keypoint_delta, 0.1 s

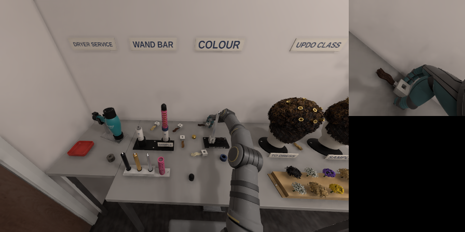R 259 556 681, -21 97 10, 1 -10 99, 42, tips 13 12 105, 18 67 105, 4 67 106. Base. Camera 577, 0 58 82, 100 0 0

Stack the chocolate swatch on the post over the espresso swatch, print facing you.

R499502501501500504500500495t500501500i500499500m500499500
